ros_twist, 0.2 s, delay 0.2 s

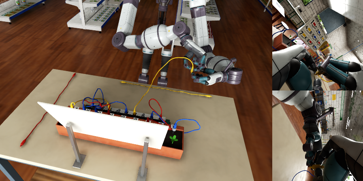R 669 250 250, 77 -10 -63, 23 97 13, 1, tips 23 39 133, 28 66 136, 9 56 80. L 650 252 228, -25 -97 0, -97 25 0, 12, tips 24 -35 133, 26 -81 135, 9 -54 93. Base. Camera 1589 101 861, -74 -13 -66, -21 98 4

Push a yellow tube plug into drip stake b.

right_twist: {linear: {x: 0.200, y: -0.090, z: -0.030}, angular: {x: 0.09, y: 0.12, z: -0.36}}
right_gripper: {position: 0.000}
right_thumb: {thumb_x: 0.000, thumb_y: 0.000, thumb_z: 0.000}
right_index: {index_x: 0.000, index_y: 0.000, index_z: 0.000}
right_middle: {middle_x: 0.000, middle_y: 0.000, middle_z: 0.000}
left_twist: {linear: {x: 0.025, y: 0.053, z: -0.014}, angular: {x: 0.03, y: -0.03, z: 0.00}}
left_gripper: {position: 0.012}
left_thumb: {thumb_x: 0.000, thumb_y: 0.000, thumb_z: 0.000}
left_index: {index_x: 0.000, index_y: 0.000, index_z: 0.000}
left_middle: {middle_x: 0.000, middle_y: 0.000, middle_z: 0.000}
cmd_vel: {linear: {x: 0.000, y: 0.000}, angular: {z: 0.00}}
